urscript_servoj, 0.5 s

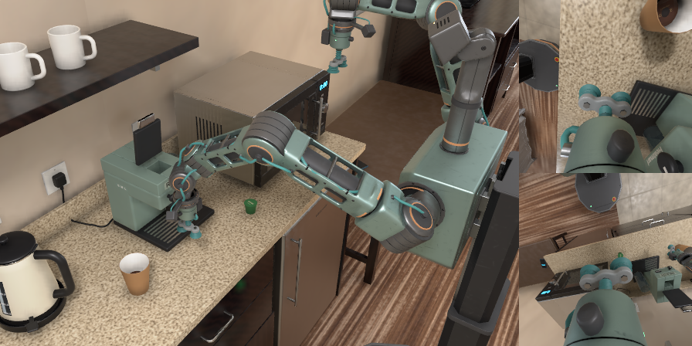R joints 160 2 42 72 -74 -105 113, 388 -14 552, 0 0 -100, 0 100 0, 40. L joints 127 19 12 81 29 -42 -118, 619 359 136, 0 0 -100, 100 1 0, 40. Torso joints 757. Camera -138 1138 1073, 46 -69 -57, -83 -56 1
servoj([2.7904, 0.0285, 0.7316, 1.2482, -1.2854, -1.8327, 1.9708]) # right
rq_move(0) # right
servoj([2.2179, 0.3332, 0.2084, 1.4142, 0.5133, -0.7399, -2.0669]) # left
rq_move(0) # left
set_torso([0.757])

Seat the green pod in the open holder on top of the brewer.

servoj([2.7912, 0.0302, 0.7325, 1.2484, -1.2842, -1.8336, 1.9701]) # right
servoj([2.2110, 0.2079, 0.4034, 1.5236, 0.5768, -0.6646, -1.8520]) # left
